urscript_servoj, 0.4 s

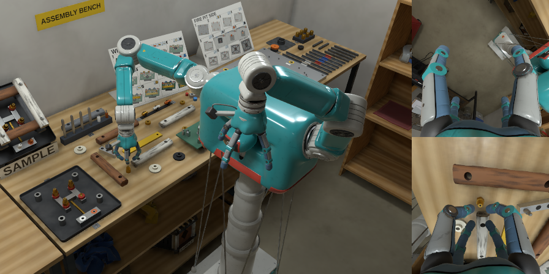R joints 54 94 -77 130 -100 65 4, 307 -396 75, -1 -1 -100, -67 -74 1, 32, tips 0 -23 123, 22 0 123, 0 22 123, -23 0 123. L joints 140 53 -102 59 -47 116 -54, 433 237 576, 1 0 -100, 0 -100 0, 126, tips 0 73 123, 73 0 123, 0 -73 123, -73 0 123. Torso joints 516. Base. Camera 1109 690 1240, -60 -51 -62, -68 73 6
servoj([0.9430, 1.6326, -1.3413, 2.2711, -1.7490, 1.1364, 0.0698]) # right
rq_move(191) # right
set_thumb([0.000, -0.023, 0.123]) # right
set_index([0.022, 0.000, 0.123]) # right
set_middle([0.000, 0.022, 0.123]) # right
set_ring([-0.023, 0.000, 0.123]) # right
servoj([2.4357, 0.9292, -1.7759, 1.0235, -0.8128, 2.0208, -0.9463]) # left
rq_move(0) # left
set_thumb([0.000, 0.073, 0.123]) # left
set_index([0.073, 0.000, 0.123]) # left
set_middle([0.000, -0.073, 0.123]) # left
set_ring([-0.073, 0.000, 0.123]) # left
set_torso([0.516])
set_base([0.000, 0.000, 0.0000])

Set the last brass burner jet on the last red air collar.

servoj([0.8579, 1.5409, -1.3882, 2.2057, -1.8809, 1.0676, -0.0375]) # right
set_index([0.023, 0.000, 0.123]) # right
set_middle([0.000, 0.023, 0.123]) # right
servoj([2.4361, 0.9300, -1.7759, 1.0248, -0.8126, 2.0207, -0.9456]) # left
